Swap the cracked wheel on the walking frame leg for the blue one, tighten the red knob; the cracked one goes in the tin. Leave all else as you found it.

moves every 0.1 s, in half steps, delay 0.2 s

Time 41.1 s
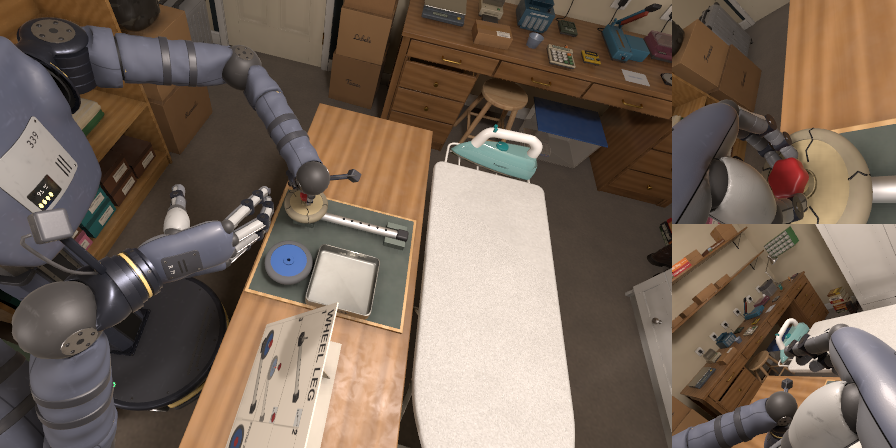C556 R476600327506527596600494496096t515488623i521606624m504606625r487607622l472604602e428662253 L506695402500600500526500403029t515474624i525431625m506430625r490459557l479459552e464625436

Lt503468488i497517495
Lt501480494i499510497m499510496
L500500500500504500500t500497500i500502500m500502500r500501500
L500500500500522500500t500501500i500499500m500499500
L500500500498556499500t500502500i500497500m500497500
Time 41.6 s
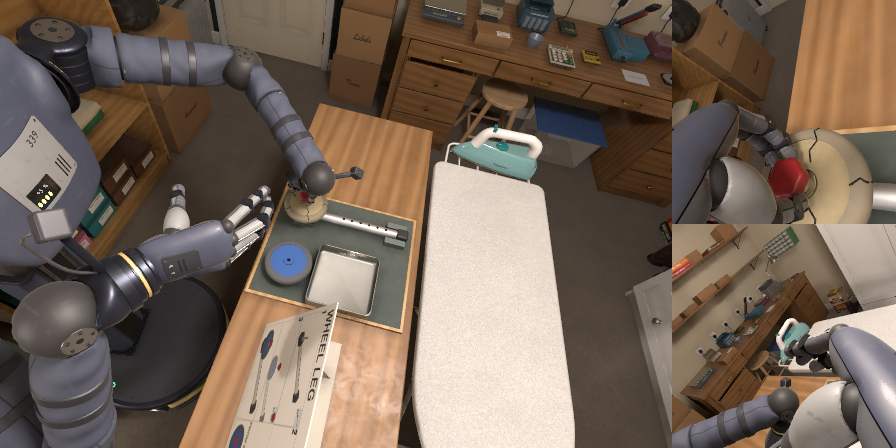C556 R475600327506527596600494496096t515488623i521606624m504606625r487607622l472604602e427662253 L506695402499600500530500405029t516475624i524431625m506430625r490457556l478458551e464625435

L500500500498582499500t500503500i500497500m500496500e488472541
L499500502500592500500t499507500i500494500m500494500r500501502l500501501
L497500500500594500500t499507500i499496500r500501504l500501504
L498500499498594499500t499504500m500499500l500501503e471470560
L500498500498594499500t500501500r500501506l501501505
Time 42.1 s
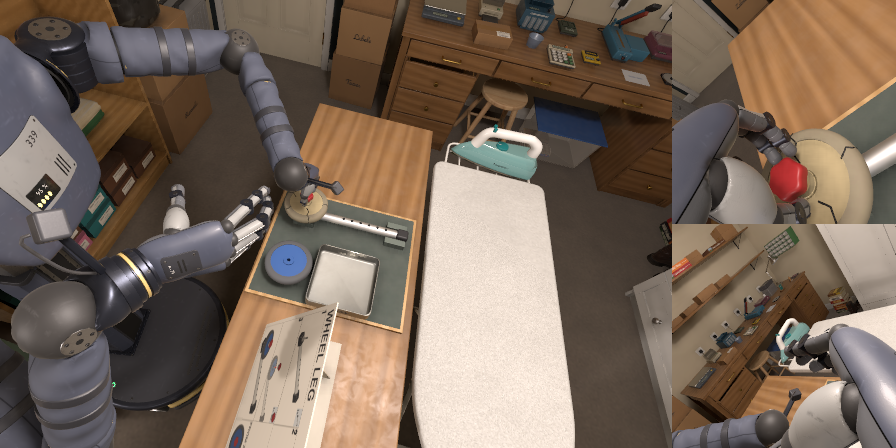C556 R475600327506527596600494496096t515488623i521606624m504606625r487607622l472604602e427662253 L506695402500600500466500406042t515481624i525425625m506424626r490459557l478459551e462620443

L499498502500594500500
L499500502500592500500r500500504l500500503e454474563
Re497498498 L499500502498592499500r500500502l500500502
L500498500497594500500r500500502l500500502
L499498502497594500500
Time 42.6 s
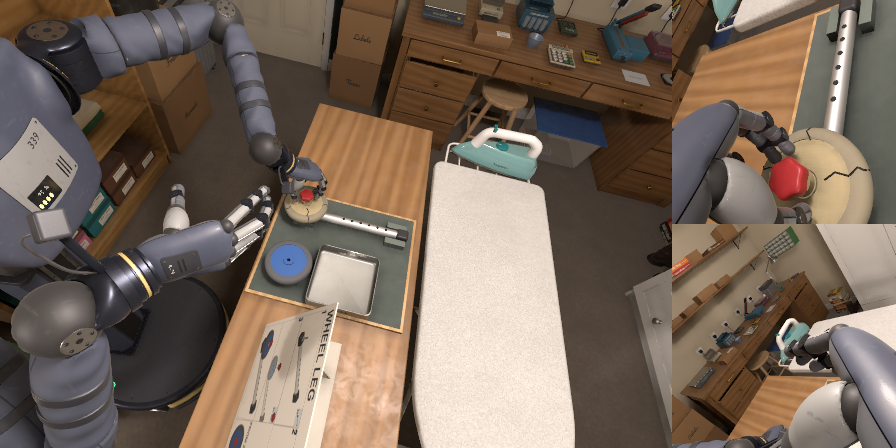C556 R475600327506527596600493496096t515488623i521606624m504606625r487607622l472604602e428662252 L506695402500600501408500461044t515483624i524424625m506424626r490460564l478460557e452613459

L500500503498586499500
Re500498500 L503500502498570499500e487468511
L504500501497560500500
L503498500497554500500
L503496502498532499500
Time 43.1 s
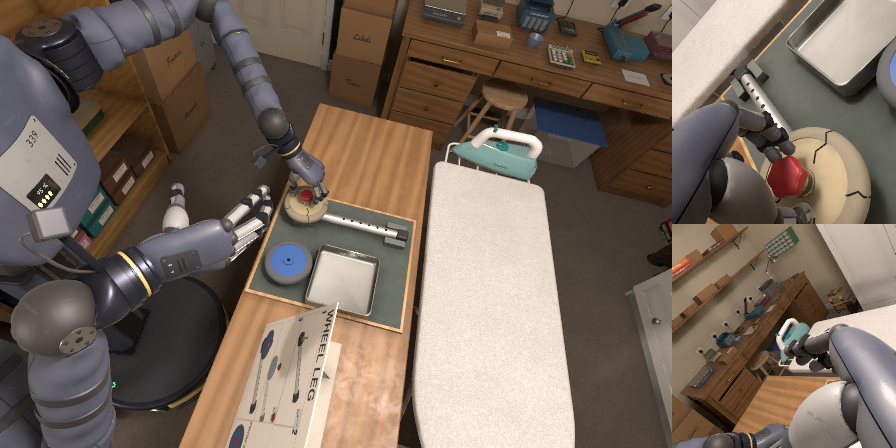C556 R475599328506527596600493496096t515488623i521606624m504606625r487607622l472604602e428662252 L505695402500600500412499547044t515483624i524424625m506424626r490460566l478460559e442606469

hold
hold
L500500500
Lt500496500i500503500m500504500
Lt500488500i500511500m500512500
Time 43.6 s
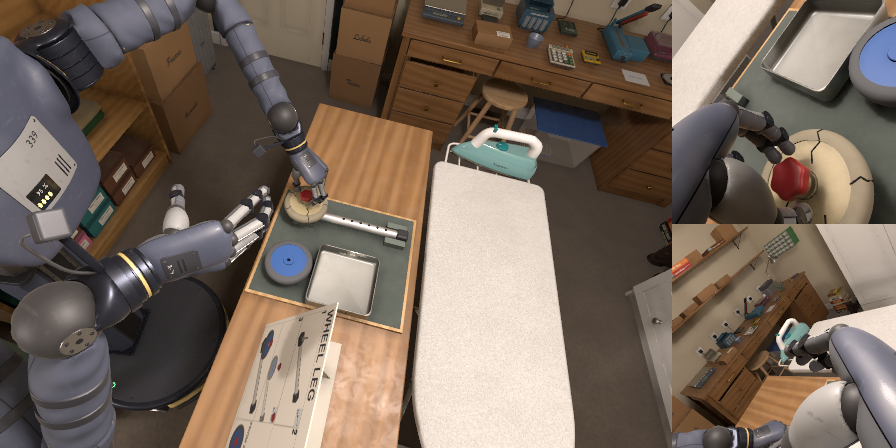C556 R475600327506527596600493496096t515488623i521606624m504606625r487607622l472604602e427662252 L506694403500600500423500563044t515483624i524424625m506424626r490460566l478460559e444599466

L500500500500496500500t500491499i500504500m500505499
L500500500500494500500t500501500i500502500m500502500e494520508
L498500499500492500500t501488497i499506498m500507497e488526513
Re506502502 L498502499502470501500t503472491i498515496m500515494r500500497l501500498e481548519
Re502502504 L498502499502446501500t505458482i498522493m499522491e479568519
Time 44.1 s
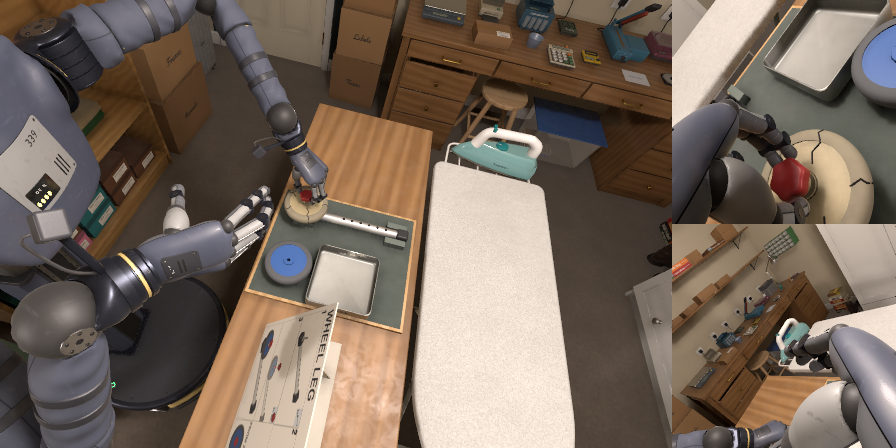C556 R475599327506527596600493496096t515488623i521606624m504606625r487607622l472604602e427661252 L506694402500600500421500561034t515479624i524430625m506430626r490460566l478460559e444601467

L499500502501430498500t506458482m499522491r500500497l501500497
L499500502501416498500i497521493r500500497
L501500498500408500500r500500497l500500498
L501500498500406500500t507462484i496520493m499521491r500500497l500500498e546524454
L501500498502404501500t507464486i497518494m499519492r500500497l500500498
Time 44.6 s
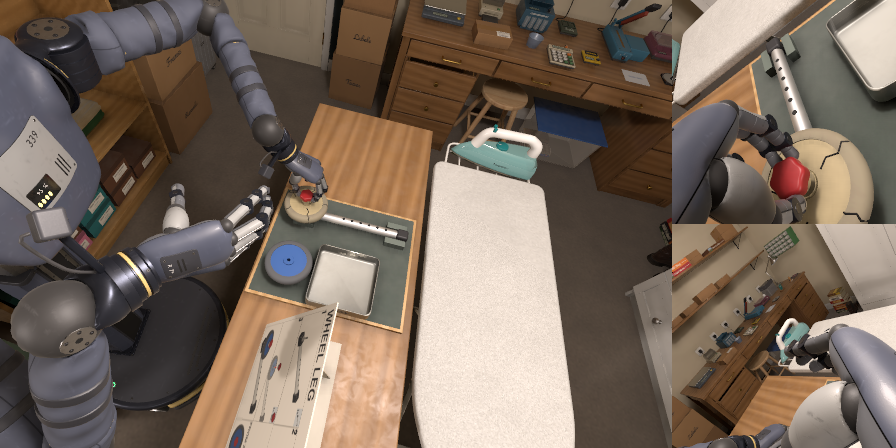C556 R475600327506527596600493496096t515488623i521606624m504606625r487607622l472604602e428662253 L506695402500600500400500505028t514475624i525432625m507431625r490460562l479460556e442614469

L501500498502404501500t506468488i497516495m499517493l500499498e554522436
L501500498503406500500t505471490i498514496m499515494r500499498l500499498
L501500498503406500500t505473491i498513496m499514495l500499498e547512433
L501500498502406501500t505474492i498512497m500513496r499499498
L501500498502406501500r499499499l500499499
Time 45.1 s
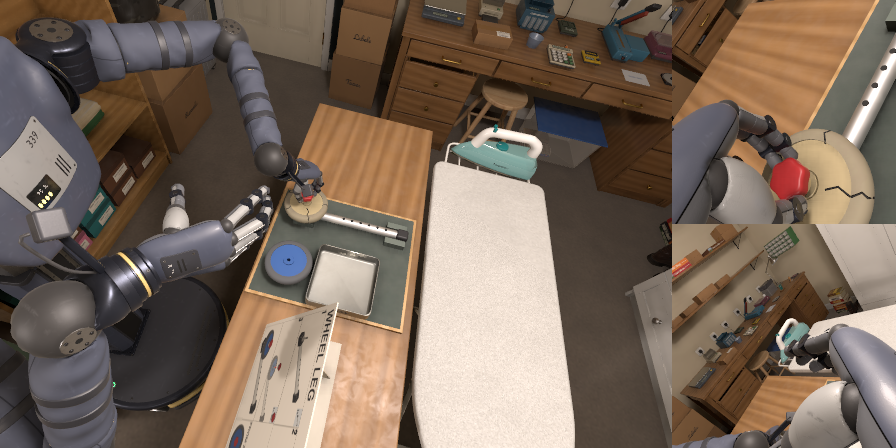C556 R475600327506527596600493496096t515488623i521606624m504606625r487607622l472604602e428662253 L506695402500600499435500424029t515476624i524432625m506432625r490460558l479459553e454621455

L501500498502404501500t504473491i498513496m500514495l500499499e525524442
L501500498500404500500i498514496r500498499e523514445
L501500498500418500500t504471490i498515495m499515494e521496454
L501500498502454501500t504469489i498516495m500516493
hold
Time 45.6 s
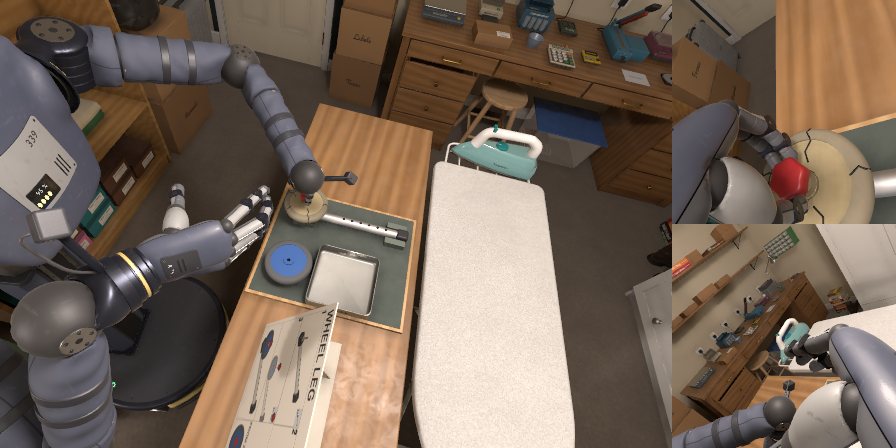C556 R475600327506527596600494496096t515488623i521606624m504606625r487607622l472604602e428662253 L506694403500600500518500402029t515476624i523432625m506431626r490458556l478458551e463626439

Lt505468489
hold
Lt503479494i499511497m499511496
L501500498500504500500t500495499i500503499m500503499
L501500498498518499500t500501500i500499500m500499500
L501500498498552499500t500502500i499498500m500498500e496480522
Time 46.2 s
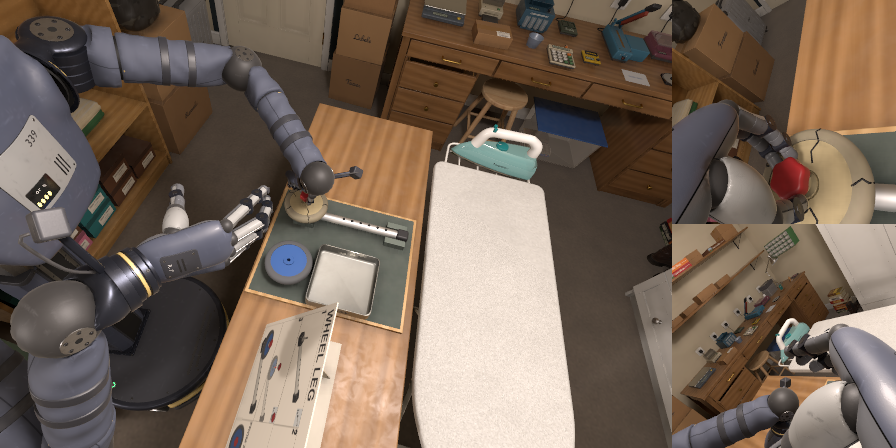C556 R475600327506527596600493496096t515488623i521606624m504606625r487607622l472604602e427662253 L506694402500600500530500405029t515476624i524432625m506431625r490457556l478458551e464625435

L501500498500582500500t500503500i499497500m500497500
L500500500500592500500t500506500i500496500m500496500r500500501l500500501
L499500502500594500500i500494500m501494499r500502504l500502504e477468555
L499500502500594500500i500496500m500496499r500501503l500501503
L497500500500592500500r500502506l501502505
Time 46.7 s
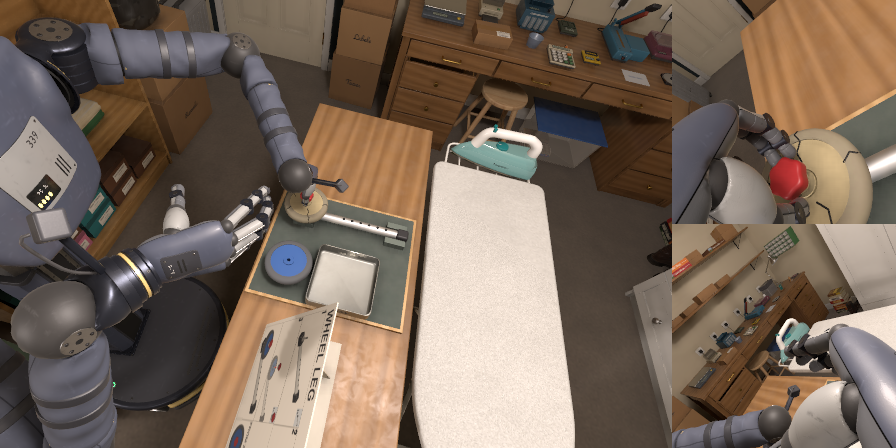C556 R475600327506527596600493496096t515488623i521606624m504606625r487607622l472604602e428662253 L506694402500600500476500403038t515480624i523427625m506427626r490457556l478458551e462621443

L497500500500592500500m500501500l500500503e460474562
L499500502500594500500r500500504l500500503
L499500502497594500500r500500502l500500502
L499500502497592500500r500500502e449478557
L500500503498592499500r500500502
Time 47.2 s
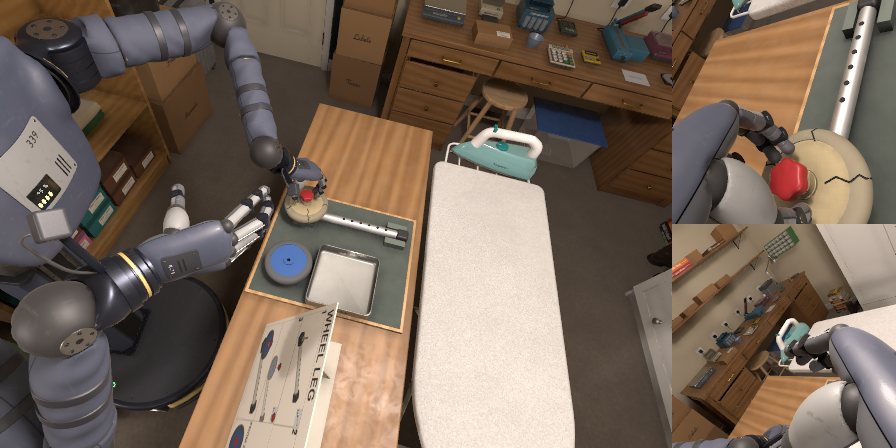C556 R475600327506527596600494496096t515488623i521606624m504606625r487607622l472604602e428662253 L506694402500600501409500459045t515483624i523423625m506424625r490460563l478460557e452613459

L502500501498588499500l501500501
L502500501499574502500r500500501e485466511
L502500501499560502500
L502498501497554500500l500501501
L502498501498536499500e515462483
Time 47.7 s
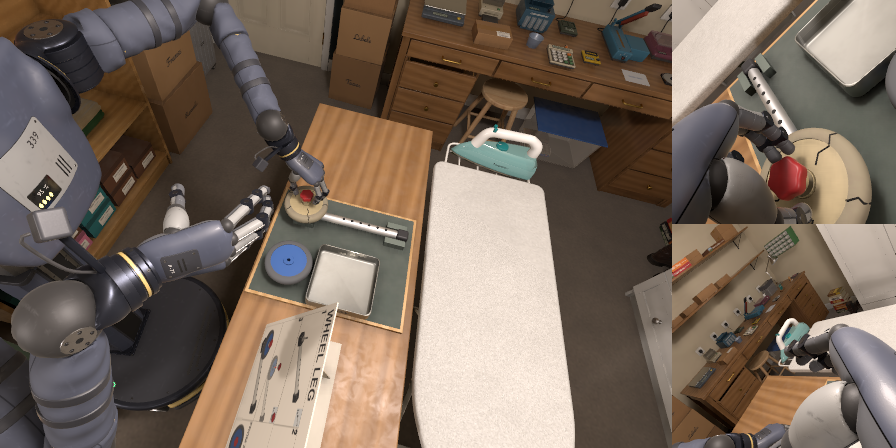C556 R475600327506527596600494496096t515488623i521606624m504606625r487607622l472604602e428662253 L505695402499600501409499541045t515483624i523423625m506424625r490459566l479460559e442606469

hold
hold
hold
L499500502500498500500t500498500i500502500m500502500
L500500500500496500500t500489500i500511500m500510500
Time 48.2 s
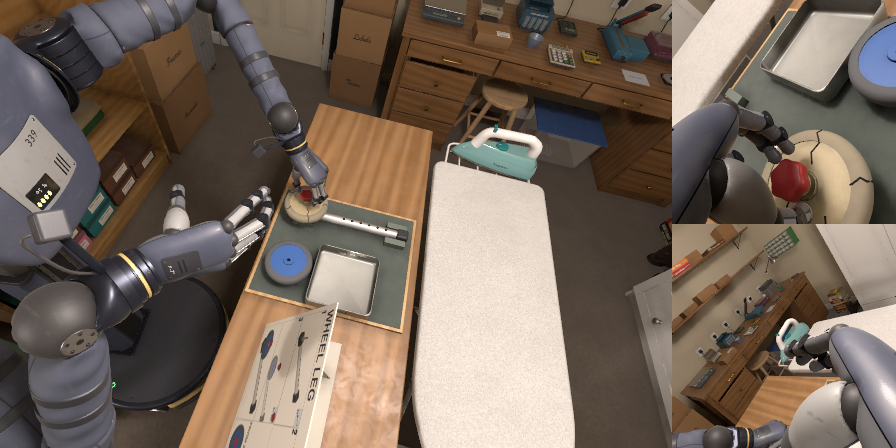C556 R475600327506527596600494496096t515488623i521606624m504606625r487607622l472604602e427662253 L506694402500600500423500564045t515483624i523423625m506424625r490460566l479461560e445599466

L500500500500494500500t500488500i500512500m500511500e490516510
L500500500500490500500t500495500i500502500m500502500e489528512
Re502498501 L498502499502466501500t502480495i499506498m499507497r500500498l500499498e480554520
Re499500502 L497502500502440501500t504465487i498515495m499515493r500500497l501500497e480568517
L500500503500424500500t506459481i498519493m499520491r500500497l501499497
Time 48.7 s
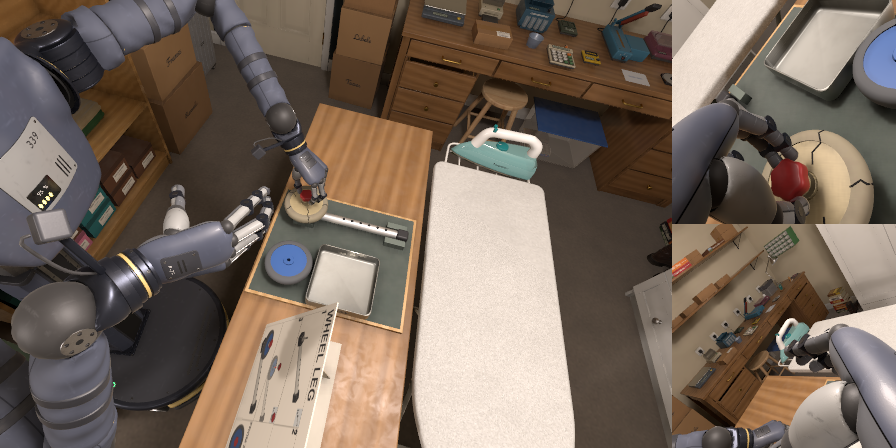C556 R475600327506527596600494496096t515488623i521606624m504606625r487607622l472604602e428662253 L506694402500600500420500560032t515478625i524431626m507430626r490460566l478461560e443603468

L502500501500414497500t506461482i498520493r500500497l501499497
L503500500501408498500t506460481i497523492m499523490r500500497
L503500500500406500500t505460482r500500497l500500498e547524453
L503500500500406500500t505462483i497521493m500522491r500500497l500500498
L503500500502406501500t504464485i497519494m501520492l500500498e554522433
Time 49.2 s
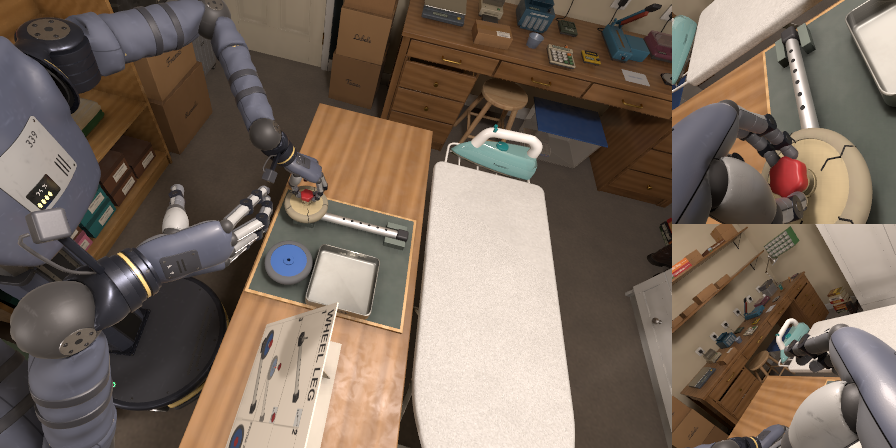C556 R475600327506527596600493496096t515488623i521606624m504606625r487607622l472604602e428662253 L506694402500600500400500492028t515474624i524431625m505430625r490460562l479460555e444617467

L502500501502406501500t504467487i497517495m501518493r500499497l500499498e552518429
L500500500503406500500t503470489i497515496m500517494l500499498e547514428
L500500500502406501500t503472490i498515496m499516494
L502500501502406501500t503474491i498515496m499515494r499499499l500499499e529526440
L502500501502406501500t503475492i498514496m500515495
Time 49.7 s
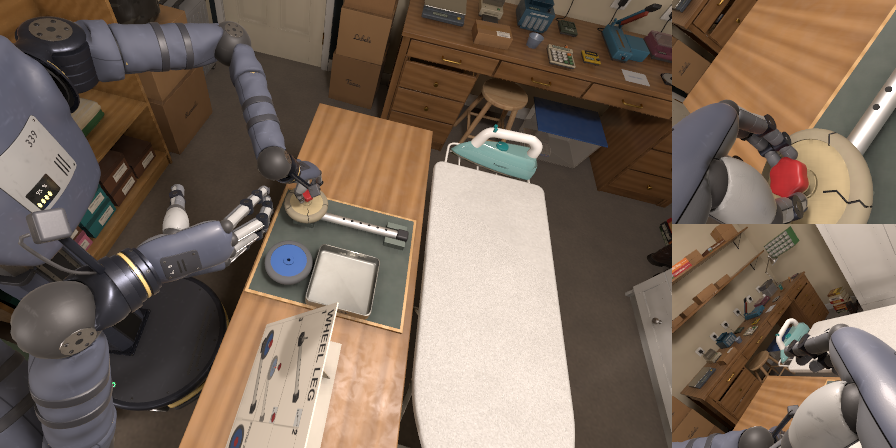C556 R475600327506527596600493496096t515488623i521606624m504606625r487607622l472604602e427662253 L506694402500600499445500416029t515474624i524431625m506430625r490459558l478459552e457622450

L500500500500406500500i498513496r500499499e523508448
L500500500500426500500t503473491i498514496r500499499e519490460
L500500500500464500500t503471490i498515496m499516494
Lt504469489m499517494
L498500499500500500500t504468488i498516495m499518493
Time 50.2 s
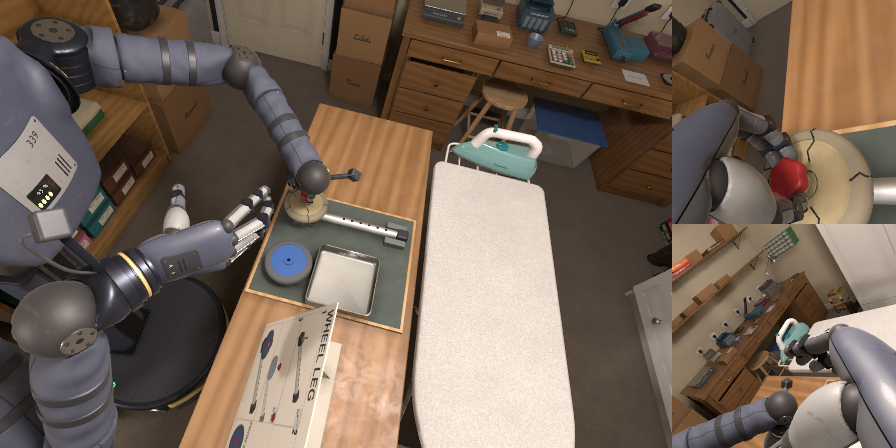C556 R476600327506527596600494496096t515488623i521606624m504606625r487607622l472604602e428662253 L506694402500600500527500404029t515475624i524431625m507430625r490458556l478458551e464625436

Lm499517493
Lt502482495i498509498m500510497
L500500500500504500500t500498500i499501500m500501500
L500500500500524500500t500501500i500498500m500499500
L500500500500560500500t500502500i500497500m500497500e495480524
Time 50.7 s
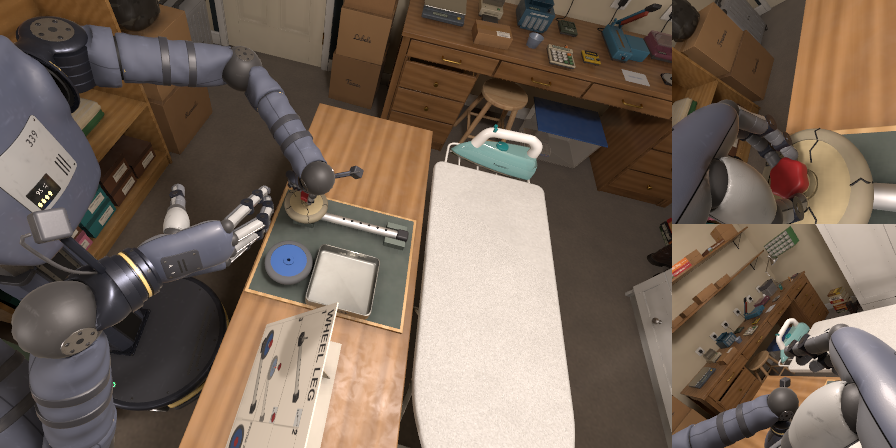C556 R475600327506527596600494496096t515488623i521606624m504606625r487607622l472604602e427662253 L506694402500600500530500405030t515475624i524431625m506430625r490457556l478458551e464625435

L500500500500586500500t499503500i500497500m500497500
L498500499500594500500t499507500i500494500m500494500r500501502l500501501e483472547
L497500500500594500500i500496500r500501504l500502503
L499500502498592499500t500504500m500498500l501502506e472472556
L499500502498592499500t500501500r500501506l500501504
